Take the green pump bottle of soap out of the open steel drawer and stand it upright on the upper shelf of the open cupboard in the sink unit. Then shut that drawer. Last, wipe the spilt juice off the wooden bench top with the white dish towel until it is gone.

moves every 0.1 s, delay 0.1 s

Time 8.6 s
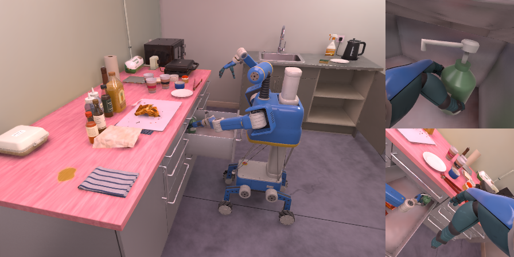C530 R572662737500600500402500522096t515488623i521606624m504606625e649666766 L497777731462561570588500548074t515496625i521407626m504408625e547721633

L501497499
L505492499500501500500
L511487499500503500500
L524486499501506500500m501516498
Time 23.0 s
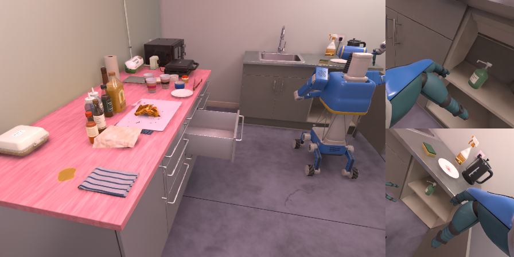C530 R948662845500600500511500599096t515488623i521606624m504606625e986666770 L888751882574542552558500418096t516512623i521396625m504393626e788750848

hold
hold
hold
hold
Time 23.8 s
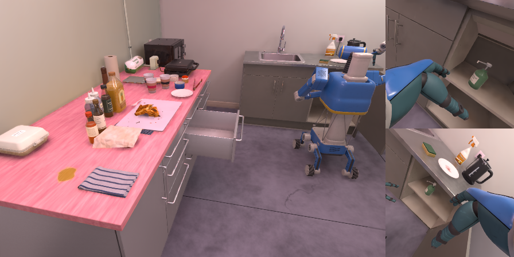C530 R948662845500600500511500599096t515488623i521606624m504606625e986666770 L888751882574542552558500418096t516512623i521396625m504393626e788750847

hold
B499502501
B496506504
B493511507
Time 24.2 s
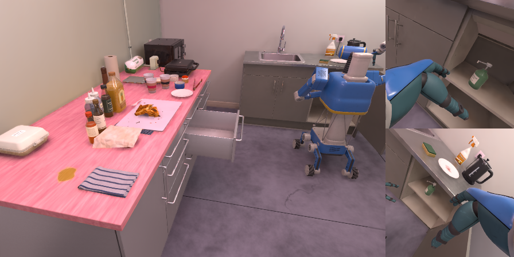C530 R948662845499600500511500599096t515488623i521606624m504606625e985666770 L887752882574542553558500419096t516512623i521396625m504393626e786750847

B490516510
B488521513
B485525516
B482529519
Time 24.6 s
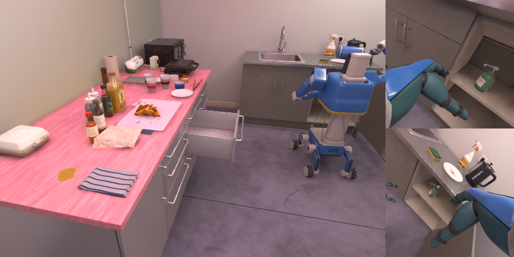C530 R936662844500600500507500600096t515488623i521606624m504606625e976665771 L874751879572542555561500421096t516512623i521396625m504393626e775750840

B479533521
B476537524
B474540527
L499498499 B472544529
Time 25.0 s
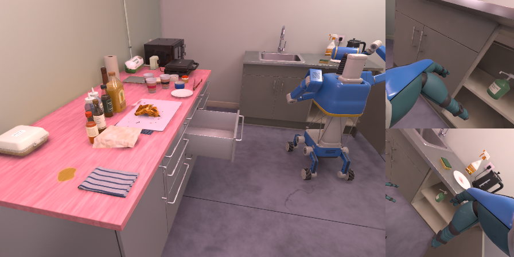C530 R916662842500600500501500600096t515488623i521606624m504606625e961665772 L851751873568542560566500425096t516512623i521396625m504393626e755750827

B469548531
B467551533
B465553535
B464556537
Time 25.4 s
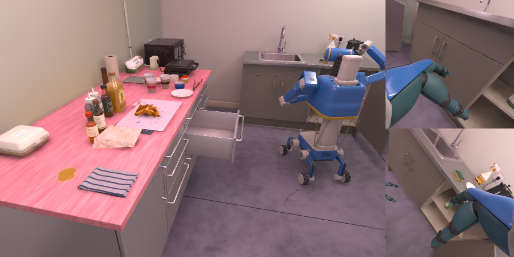C530 R887662836500600500491500600096t515488623i521606624m504606625e938665771 L820751861562542566573500431096t516512623i521396625m504393626e729750807

B462558539
B460560540
B459562541
B458564541
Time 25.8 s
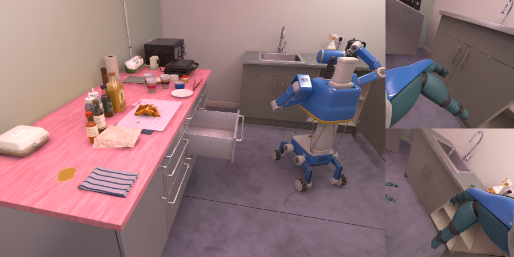C530 R853662826500600500480500598096t515488623i521606624m504606625e912665767 L784751843554542573580500440096t516512623i521396625m504393626e700750779

B457565543
B457565543
B457565543
B456567544
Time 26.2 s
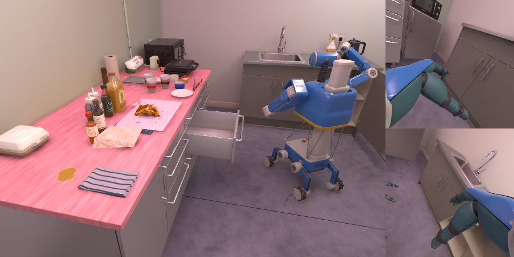C530 R818662811500600500468500595096t515488623i521606624m504606625e884666759 L748751819545542579587500450096t516512623i521396625m504393626e672750745

B456566544
B457565543
B457565543
B457565542
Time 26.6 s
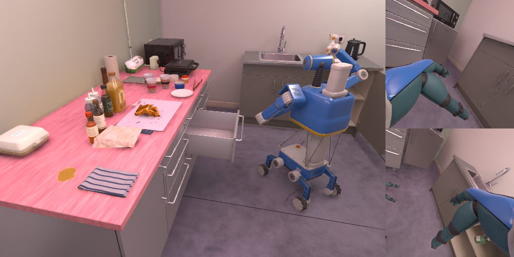C530 R785662791500600500457500590096t515488623i521606624m504606625e856666748 L714751790535542584592500462096t516512623i521396625m504393626e647750707

B459562541
B460560540
B461559539
B463557537
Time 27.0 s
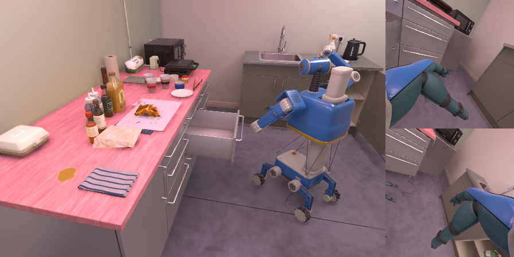C530 R760662771500600500448500585096t515488623i521606624m504606625e838666737 L689751764526542587596500471096t516512623i521396625m504393626e634750679

B465554536
B466551534
B468549533
B471546530
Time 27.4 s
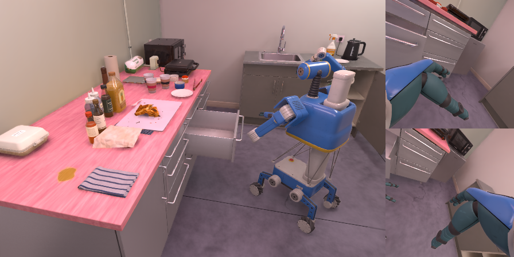C530 R734662747500600500439500579096t515488623i521606624m504606625e813666720 L665751732516542589598500482096t516512623i521396625m504393626e618750637

B473543528
B475539525
B478534522
B481530520
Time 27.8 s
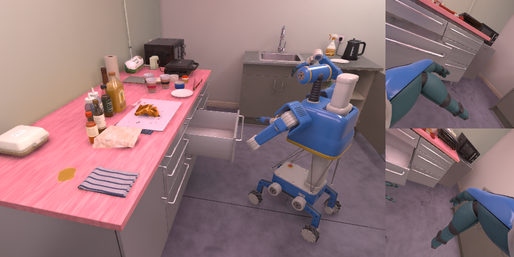C530 R719662729500600500433500574096t515488623i521606624m504606625e800666709 L651751709510542590599500489096t516512623i521396625m504393626e611750611

B483526517
B486522514
B489518512
B492513509
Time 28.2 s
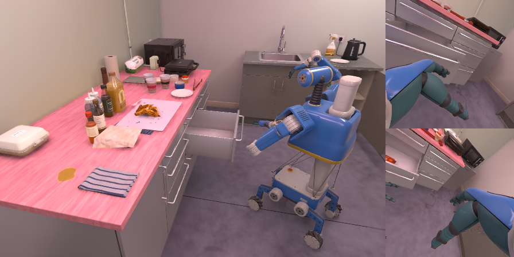C530 R711662719500600500430500571096t515488623i521606624m504606625e793666702 L644751696506542591600500494096t516512623i521396625m504393626e608750596

B495508505
hold
hold
hold
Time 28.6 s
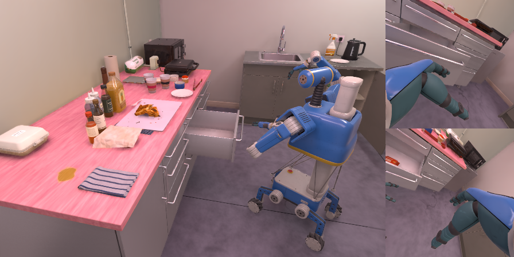C530 R709662717500600500429500571096t515488623i521606624m504606625e791666700 L642751693505542591600500495096t516512623i521396625m504393626e608750593

hold
hold
hold
hold
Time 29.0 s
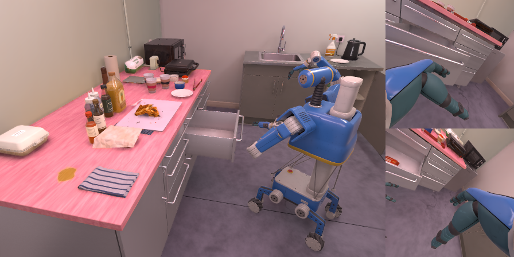C530 R710662717500600500429500571096t515488623i521606624m504606625e791666700 L643751693505542591600500495096t516512623i521396625m504393626e608750593

L490498505500501500500
L480498512
L469498516500501500500e484488497
L466498516500501500500e482486496
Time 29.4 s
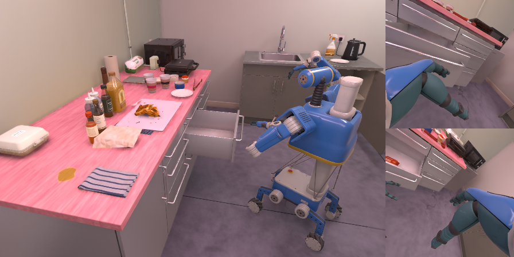C530 R710662717500600500429500571096t515488623i521606624m504606625e791666700 L637751697506542590600500493096t516512623i521396625m504393626e605748592

L466498512500501500500e482486494
L470498508e486489493
L474499505e488492493
L475498505e489492494
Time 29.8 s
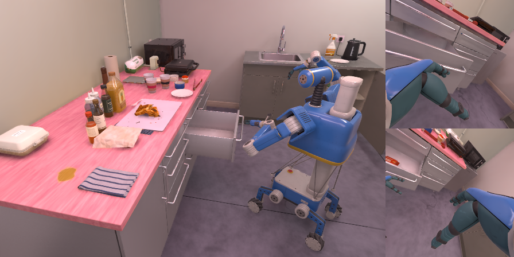C530 R710662717500600500429500571096t515488623i521606624m504606625e791666700 L625751701507542590600500492096t516512623i521396625m504394626e599744590

L469498506e488490493
L455498509i501496499m501496498e484485491
L443499512i501494498m502493497e480481489
L439499513i501493498m503491497e479479489
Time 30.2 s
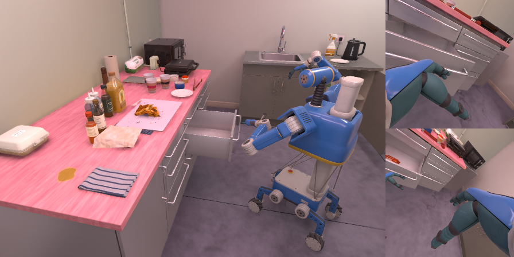C530 R710662717500600500429500571096t515488623i521606624m504606625e791666700 L616751703506542590600499494096t516512623i520399626m503400627e597742589

L437498513i501492497m502490497e480478491
L437498513i501492497m502490497e482479493
L436498512i502492497m502490497e484479495
L436498512i502491497e486480497
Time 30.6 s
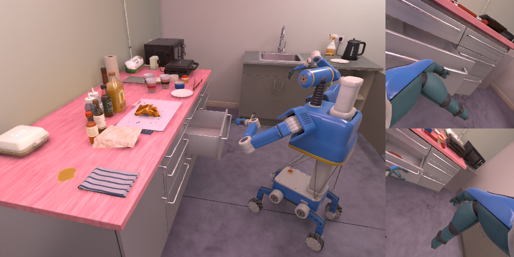C530 R710662717500600500429500571096t515488623i521606624m504606625e791666700 L593751709506542590600499494096t516512623i521397625m504396626e589734586

L436497512m502490497e487480500
L437497511i502491497e489481503
L437497511m502491497e490481506
L437497511i502491497e491481509
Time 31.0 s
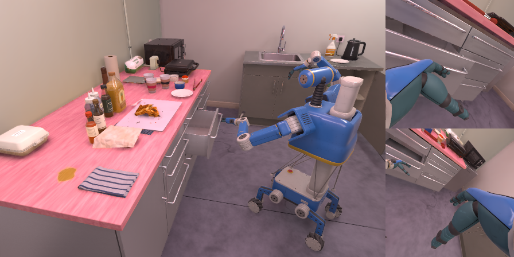C530 R710662717500600500429500571096t515488623i521606624m504606625e791666700 L573752714507542590600499493096t516512623i521395625m504394625e586728587

L436497511e493482513
L436497511e494481517
L437497511
L440497510i502491497
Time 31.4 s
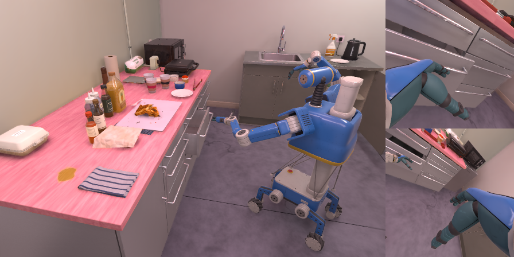C530 R710662717500600500429500571096t515488623i521606624m504606625e791666700 L552752719507542591600499493096t516512623i521395624m504393625e584722593

L447497509
L455497507
L466496504
L475496502i501492496
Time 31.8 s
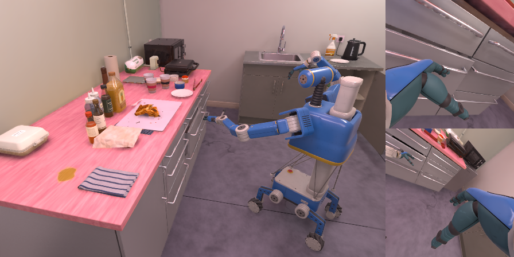C530 R710662717500600500429500571096t515488623i521606624m504606625e791666700 L537752723507542591600499493096t516512623i521394624m504392625e585718600

L480496500m501494498
L481496500m501495498
L481497500i502491496
L482497500m502494499
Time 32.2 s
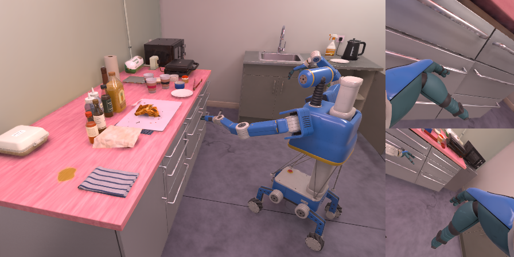C530 R710662717500600500429500571096t515488623i521606624m504606625e791666700 L533752724507542591600499493096t515512623i521395625m504393625e586717603

L486497499
L492497498i502490496m502494499
L505496495
L519494492m501496498e493504481
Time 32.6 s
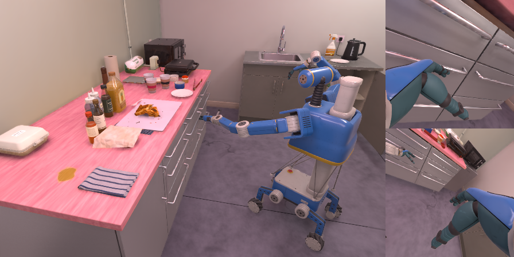C530 R710662717500600500429500571096t515488623i521606624m504606625e791666700 L531752724507542591600499493096t515512623i521393624m505390625e586716605

L537492488e490507470
L550491484499501501500i501500500m499504501
L552485477497502501500i499506503m499505502
L544476470495503502500i499507503
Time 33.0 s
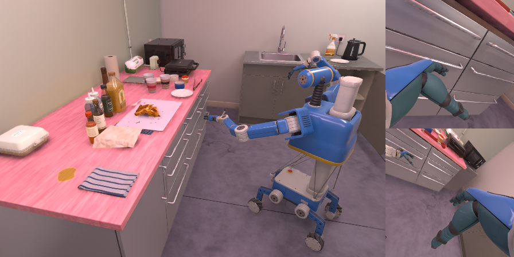C530 R709662717500600500429500571096t515488623i521606624m504606625e791666700 L544749720506543590600500493096t515512623i523387621m505390624e583718596

L530467463492504503500i499506502e482473460
L516462457490505503500e481459459
L504458454488505504500e482447459
L499458453487505504500e487446460
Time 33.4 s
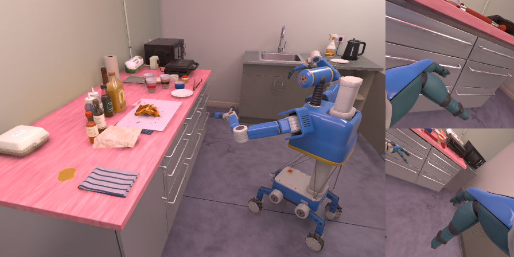C530 R710662717500600500429500571096t515488623i521606624m504606625e791666700 L554736703509554584599503488096t515512623i521398625m504393626e575705577

L497456454487506504500i500496499
L497456455486506503500
L496456455486506504500
L496457455486505504500
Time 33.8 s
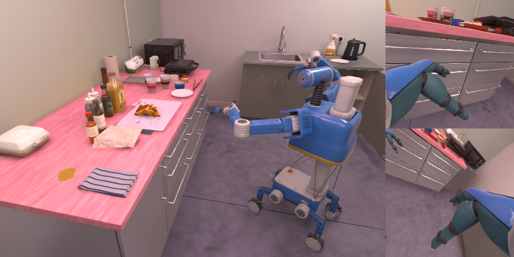C530 R709662717500600500429500571096t515488623i521606624m504606625e791666700 L553720686511568573598506480096t516512623i521396625m504393626e574686562

L496457455487505504500
L497456455487505504500
L497456455487506504500
L497457455486506504500
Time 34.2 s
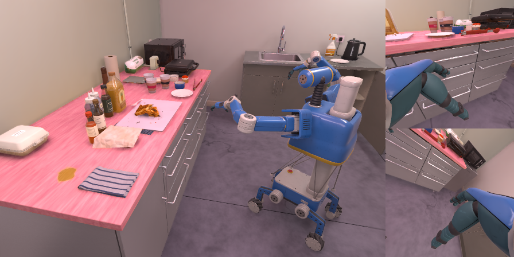C530 R709662717500600500429500571096t515488623i521606624m504606625e791666700 L551705669511580559596507473096t516512623i521395625m504393626e578672549

L497458456486505504500
L497458456486505504500
L497457456487505504500
L497457455487506504500
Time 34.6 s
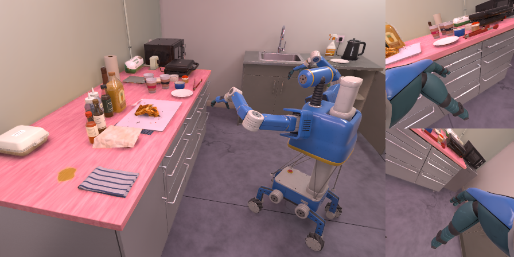C530 R709662717500600500429500571096t515488623i521606624m504606625e791666700 L549690651509589544593507465096t516512623i521395625m504393626e583664540

L497457455487505504500
L497458455486505504500
L497458456486505504500
L497458456487505504500
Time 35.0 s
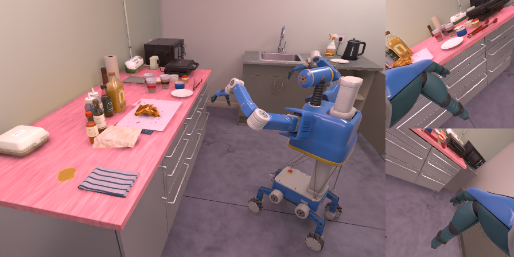C530 R709662717500600500429500571096t515488623i521606624m504606625e791666700 L548674634507596527590506458096t516512623i521395625m504393626e588659534

L498458456487505503500
L498458455487505504500
L498460457487505504500
L498462460488504504500e504490501
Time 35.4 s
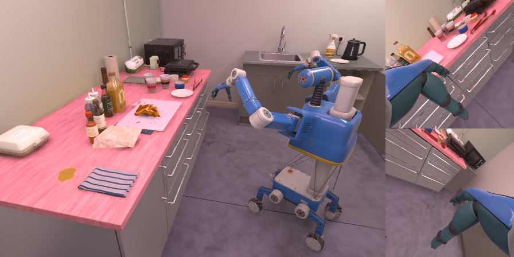C530 R709662717500600500429500571096t515488623i521606624m504606625e791666700 L547659617503599511587503451096t516512623i521395625m504393626e590656533

L498468467490504503500
L499475475493503502500
L499486485
hold
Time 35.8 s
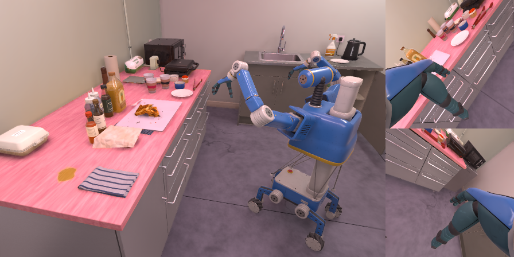C530 R709662717500600500429500571096t515488623i521606624m504606625e791666700 L546649606500600501585500447096t516512623i521395625m504393626e591653533

hold
hold
hold
B500503500
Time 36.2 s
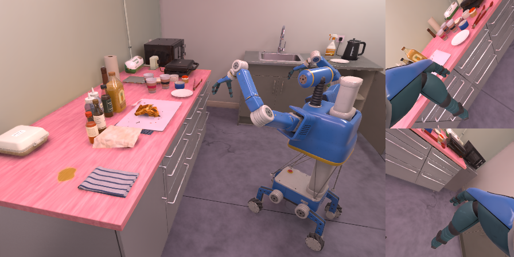C530 R709662717500600500429500571096t515488623i521606624m504606625e791666700 L545649606500600501585500448096t516512623i521395625m504393626e591653533

B500508500
B500514500
L499500497500500500500 B501520501
B501527501
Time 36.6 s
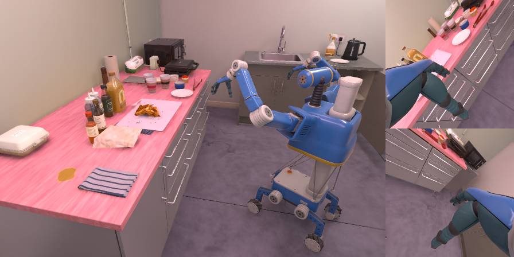C530 R706662714500600499429500571096t515488623i521606624m504606625e787666697 L543649603500600500585500448096t516512623i521395625m504393626e587653530

B501533501
B500538501
B501543501
B501547501
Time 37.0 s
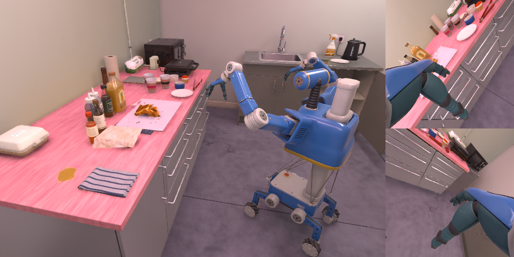C530 R695662703500600500429500570096t515488623i521606624m504606625e776665687 L531649592500600500585500448096t516512623i521395625m504393626e577654519

B501553502
B501557502
B501561502
B501564502
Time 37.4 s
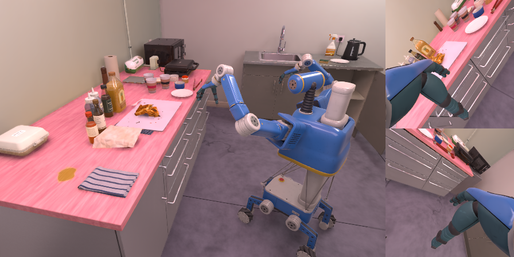C530 R678662687500600500428500570096t515488623i521606624m504606625e759666671 L515649575500600500586500448096t516512623i521395625m504393626e560653502

B501569502
B501571502
B501574502
B502576502
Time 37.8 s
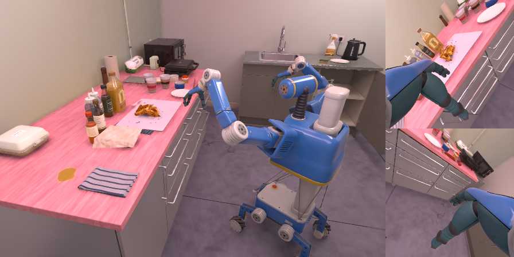C530 R657662667500600500428500569096t515488623i521606624m504606625e739666651 L495649554500600500586500449096t516512623i521395625m504393626e540653482

B502578502
B502578502
B501578502
B501579502
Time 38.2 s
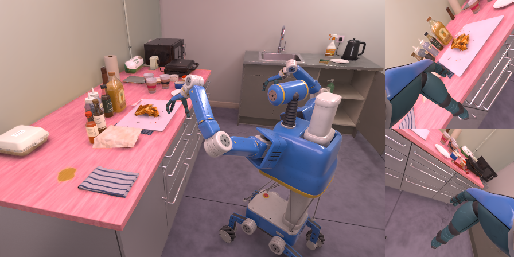C530 R633662644500600500428500569096t515488623i521606624m504606625e715666629 L471649530500600500586500449096t516512623i521395625m504393626e518653458

B501579503
B501577503
B501575502
B502574502
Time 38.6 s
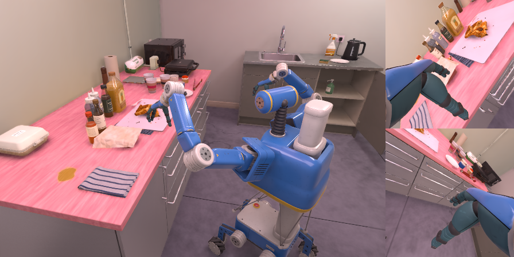C530 R610662621500600500427500569096t515488623i521606624m504606625e692666607 L449650506500600500587500450096t516512623i521395625m504393626e496653435

B502572502
B501570502
B501566502
B501562502
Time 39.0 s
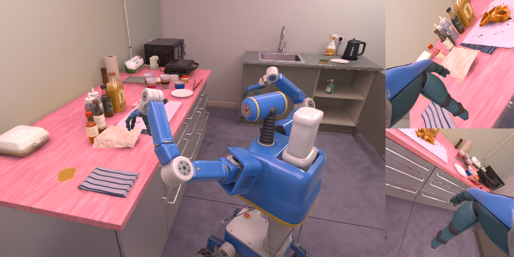C530 R589662600500600500427500568096t515488623i521606624m504606625e671666587 L429650484500600501587500450096t516512623i521395625m504393626e476653414

B501559502
B501554501
B501550501
B501544501
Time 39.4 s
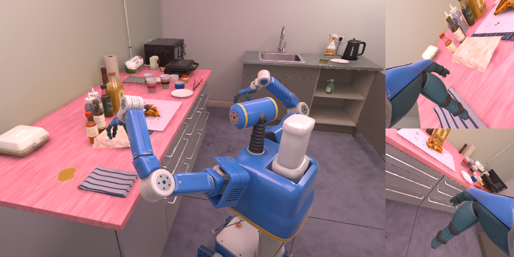C530 R574662586500600500427500568096t515488623i521606624m504606625e659666574 L415650469500600501587500451096t516512623i521395625m504393626e464653400

B501540501
B501534501
L502498501 B500528501
B500522501
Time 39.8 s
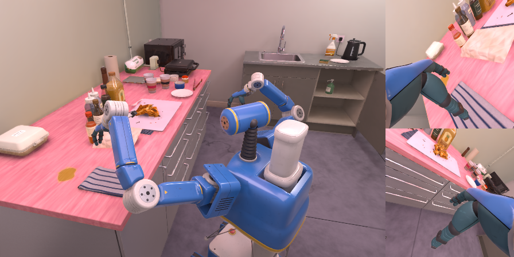C530 R563662575500600500426500568096t515488623i521606624m504606625e647666562 L404650457500600501587500451096t516512623i521395625m504393626e453653388

B500516501
B501510500
B500505500
hold
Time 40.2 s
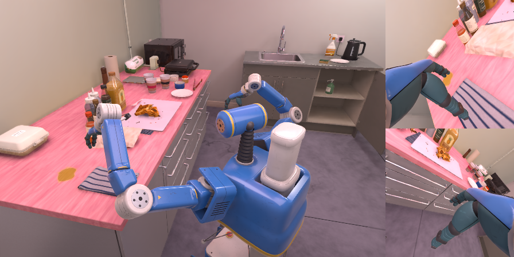C530 R558662570500600500426500568096t515488623i521606624m504606625e641666557 L399650453500600501587500451096t516512623i521395625m504393626e448653382

hold
hold
hold
hold
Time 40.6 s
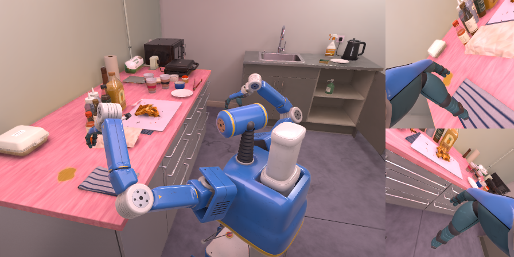C530 R559662570500600500426500568096t515488623i521606624m504606625e641666557 L400649453500600500587500451096t516512623i521395625m504393626e448653382

L504510496500496500500t500493502i500505501m500505500
L507522492500492500500
L511538487500487500500t500494501i500504500
L512545483500484500500i500499499m500504500
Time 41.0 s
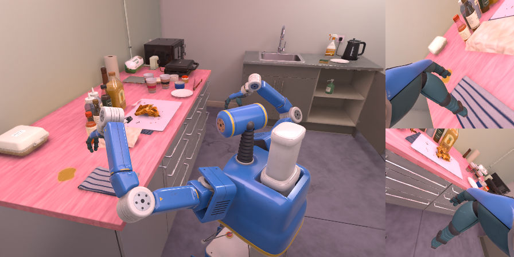C530 R559662570500600500426500568096t515488623i521606624m504606625e641666557 L402657451500600500591500459090t516506625i521404627m504398626e451655377

L513548484500484500500m500504500
L511544487500487500500i500493498m500499500
L507538492500492500500t500493501i500497499m500501500
L503533496500496500500t499500500i500496499
